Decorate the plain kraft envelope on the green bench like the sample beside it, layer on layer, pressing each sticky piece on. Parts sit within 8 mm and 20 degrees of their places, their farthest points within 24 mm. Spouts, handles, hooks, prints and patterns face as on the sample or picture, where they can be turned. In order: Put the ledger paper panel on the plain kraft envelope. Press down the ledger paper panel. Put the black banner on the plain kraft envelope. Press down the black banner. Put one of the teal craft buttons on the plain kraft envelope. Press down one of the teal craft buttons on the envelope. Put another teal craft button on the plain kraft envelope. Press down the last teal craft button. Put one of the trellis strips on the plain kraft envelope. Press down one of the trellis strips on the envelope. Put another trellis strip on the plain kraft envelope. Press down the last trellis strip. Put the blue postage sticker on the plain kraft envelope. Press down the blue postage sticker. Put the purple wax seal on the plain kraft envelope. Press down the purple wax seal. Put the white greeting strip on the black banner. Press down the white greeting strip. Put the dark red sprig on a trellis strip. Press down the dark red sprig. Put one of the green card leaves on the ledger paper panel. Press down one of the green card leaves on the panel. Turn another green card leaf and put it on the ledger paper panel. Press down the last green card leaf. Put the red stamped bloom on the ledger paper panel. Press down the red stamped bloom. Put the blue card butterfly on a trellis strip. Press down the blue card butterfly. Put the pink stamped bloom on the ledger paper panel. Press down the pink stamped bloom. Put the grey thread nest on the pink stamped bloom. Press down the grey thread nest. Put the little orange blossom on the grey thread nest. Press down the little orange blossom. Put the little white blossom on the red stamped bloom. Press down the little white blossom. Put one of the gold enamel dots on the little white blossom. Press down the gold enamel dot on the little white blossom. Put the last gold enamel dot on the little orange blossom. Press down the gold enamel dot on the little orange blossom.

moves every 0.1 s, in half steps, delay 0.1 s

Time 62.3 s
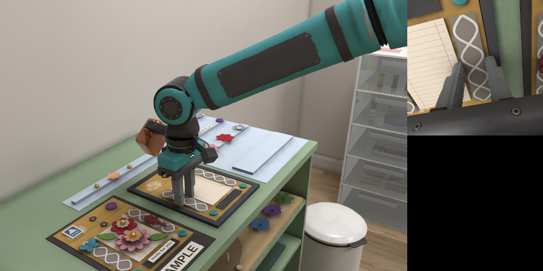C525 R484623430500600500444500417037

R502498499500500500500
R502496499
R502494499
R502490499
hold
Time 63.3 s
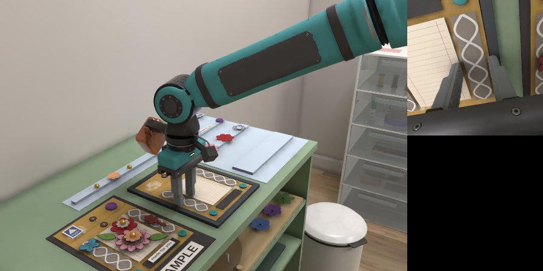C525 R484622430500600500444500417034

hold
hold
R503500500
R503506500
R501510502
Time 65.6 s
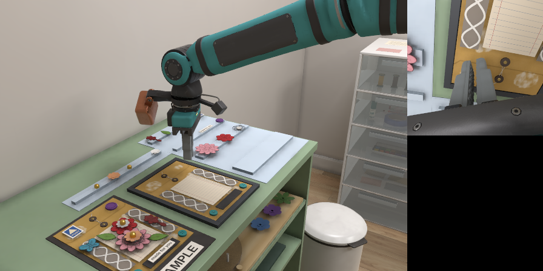C525 R485614466500600499486499401006

R508498646502456499500
R507498647502456499500
R507498647500458500500
R507498647501458502500
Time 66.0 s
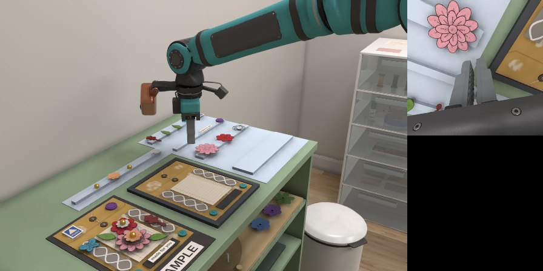C525 R486614491500600499512499401006

R508498646501456502500
R508498646503456500500
R508498646502456499500
R507498647502456499500
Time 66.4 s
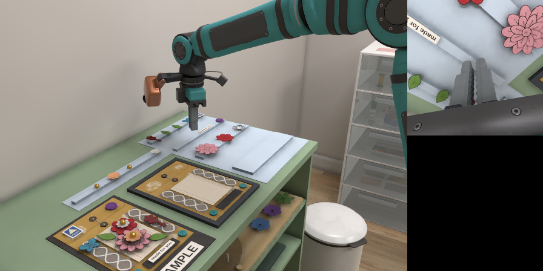C525 R487614511500600499532499405006

R507496647502456499500
R507498644500456500500
R507500644501456502500
R509502633501458502500
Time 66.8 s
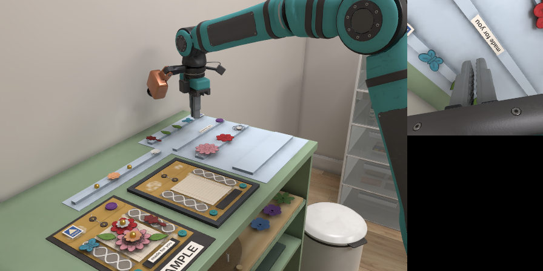C525 R488614533500600499553499415006

R508506621503458500500
R506508600502456499500
R504508579502456499500
R503508558502460499500
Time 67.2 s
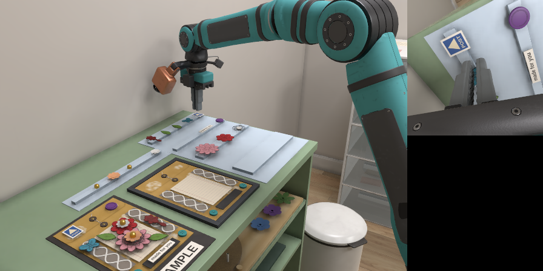C525 R489615551500600499571500430006

R500506537500466500500
R500500520500476500500
R502500509
hold
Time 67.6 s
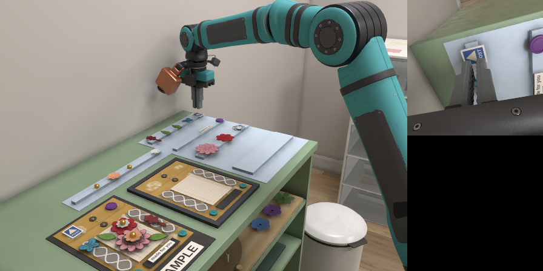C525 R489617558500600499582499443006

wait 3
R500496497
hold
R499494496
hold
hold
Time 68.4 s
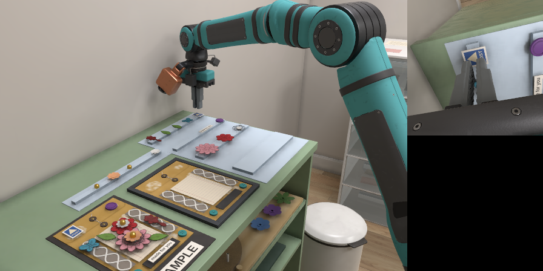C525 R489617558500600499583499444006

hold
hold
R500508497501500502539
R502518496
R502528496
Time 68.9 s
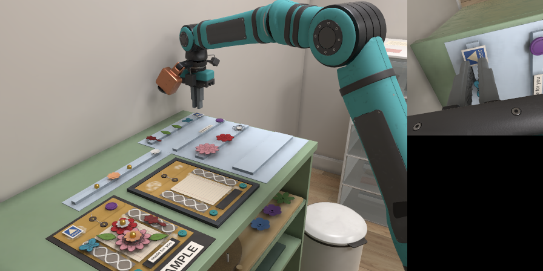C525 R489617558500600499583499444020

R503530498
R502528499
R502520499
hold
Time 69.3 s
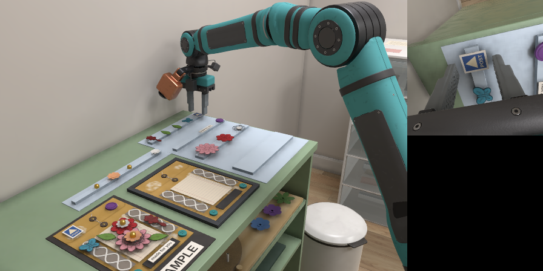C525 R489621558500600499583500444045

R500504497
hold
hold
hold
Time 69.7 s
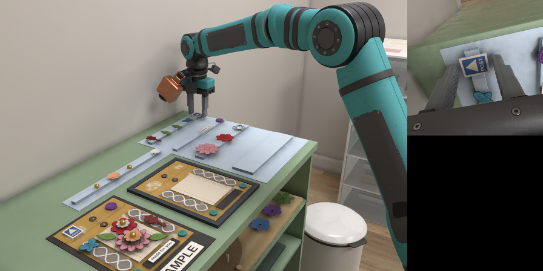C525 R489623558500600500583500444045

hold
R502496499500500500485
hold
hold
R502496499502500499494
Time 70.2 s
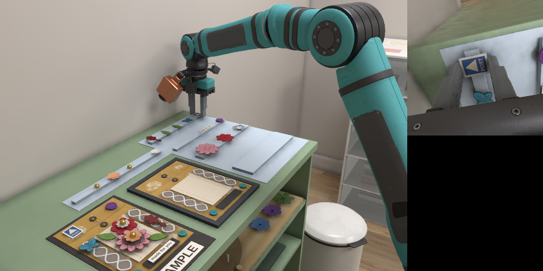C525 R489623558500600499583500444033

R500492497
R500484497
R498472487500500500500
R496462471
R490458446
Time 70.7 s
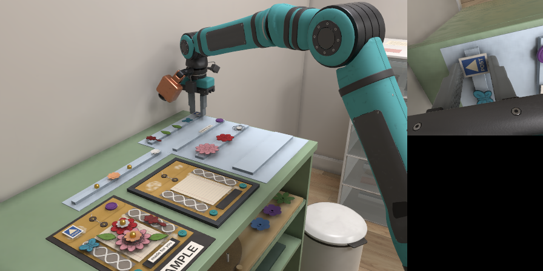C525 R489622558500600500583500444033

R482460419
R476466393
R472474371
R470482358
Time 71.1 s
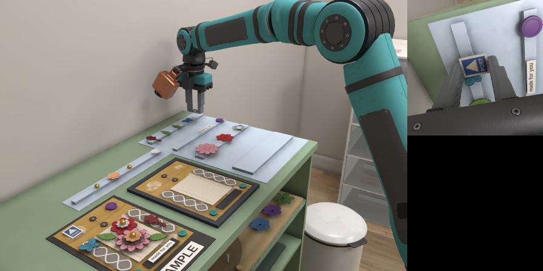C525 R487616548500600500583500444033

R467488351
R465492349
R467496348
R467496348
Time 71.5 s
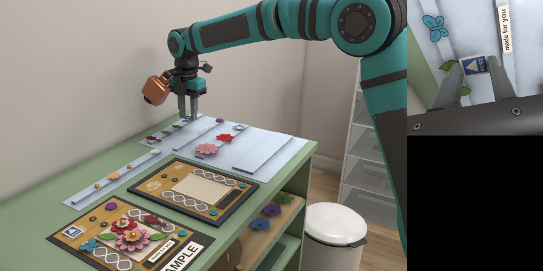C525 R482614526500600500583500444033

R467496348
R467496348
R467498348
R467496348
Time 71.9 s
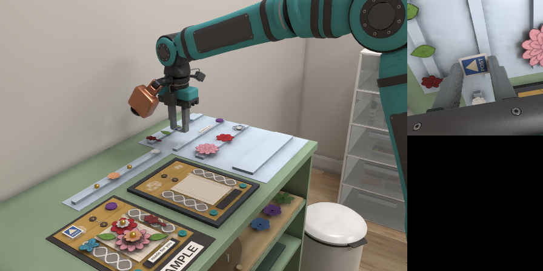C525 R476614504500600500583500444033

R467498348
R467496348
R467498348
R468498352
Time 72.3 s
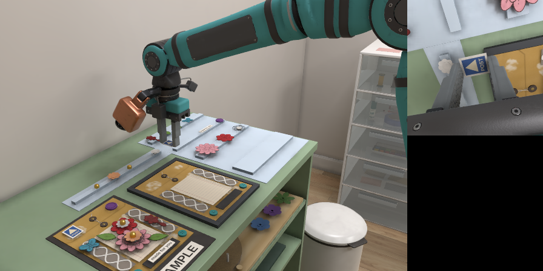C525 R471614481500600500583500444033

R469502361
R474508377
R478514397
R484522417
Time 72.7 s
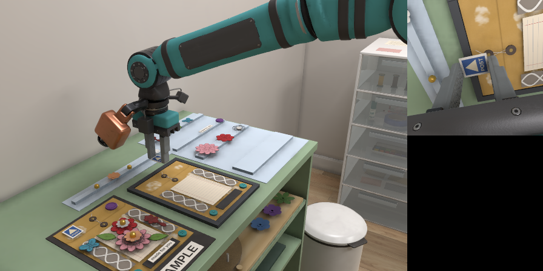C525 R466615459500600500583500444033

R485526436
R491528454
R494524472
R498520484
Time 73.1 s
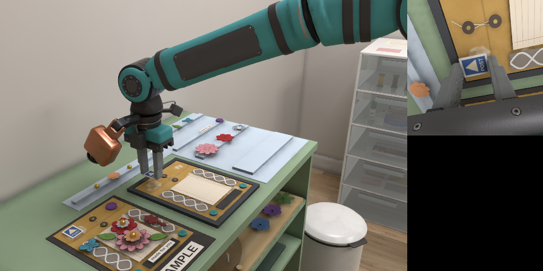C525 R463619448500600500583500444033

R500518493
R502516496
R502514499
R502508499
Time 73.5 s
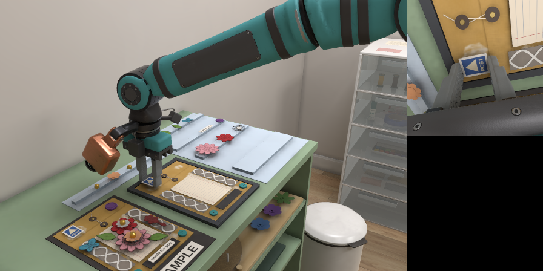C525 R463622446500600500583500444033

hold
hold
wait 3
R501500502
hold
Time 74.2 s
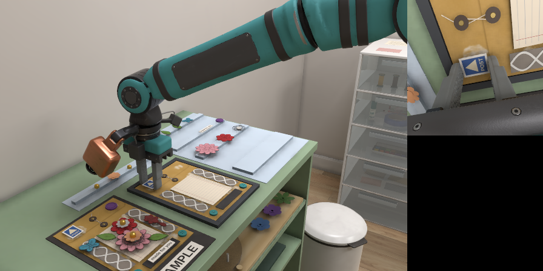C525 R463623446500600500583500444033

hold
R503498500500500500510
R503498500500500500505
hold
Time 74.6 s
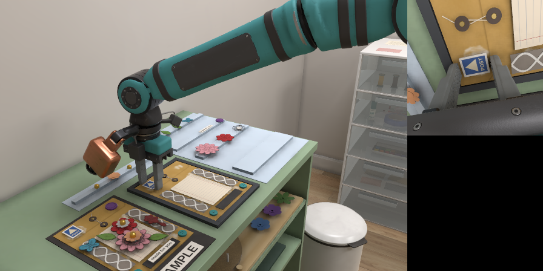C525 R463624447500600500583500444043

hold
R502494499
R502490499
R502488499
hold
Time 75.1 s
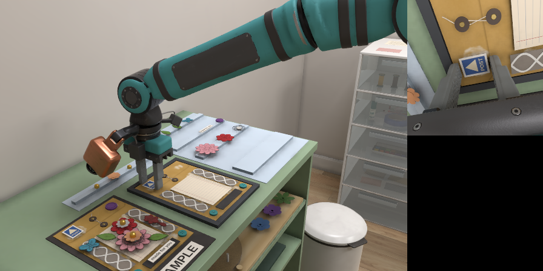C525 R463623447500600500583500444038

hold
hold
hold
R502496499500500500469
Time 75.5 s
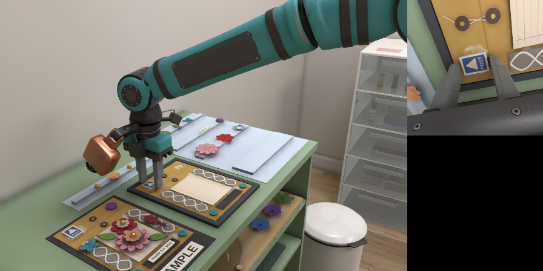C525 R463622447500600500583500444038

hold
hold
hold
R500502500
R500506500
